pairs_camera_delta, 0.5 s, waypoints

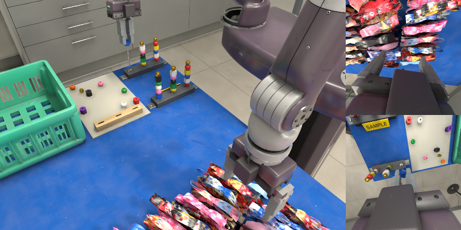R -152 -248 891, 0 86 52, -82 29 -48, 17. L 146 146 517, 0 73 68, -56 -56 61, 94. Base. Camera 566, 0 -73 -68

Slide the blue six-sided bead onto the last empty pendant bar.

R: position x=+1 y=+3 z=+4 rotation rx=+0.3 ry=-2.3 rz=-1.8 grip=-17 | L: position x=+0 y=+0 z=+0 rotation rx=-0.1 ry=+0.0 rz=+0.0 | base forward=+0 left=+0 turn_left=+0.0
